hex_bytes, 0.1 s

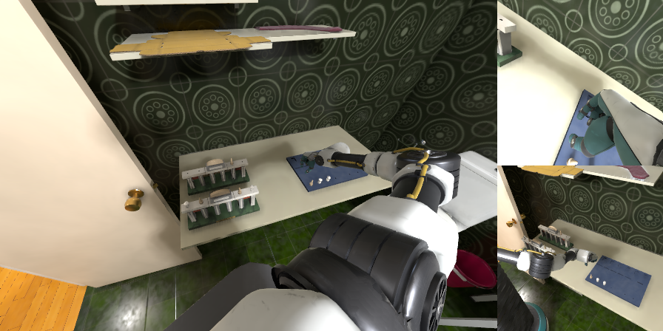R 292 642 596, -12 99 -3, -29 0 96, 16, tips 15 25 124, 15 69 126, 7 43 74, -10 40 66, -21 39 60. Base. Head -38 46. Camera 764, 0 72 69, 100 0 0

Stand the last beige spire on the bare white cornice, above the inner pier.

74476E8677F58077FDD48800800800800800800800800800800800800800800800800800800800800
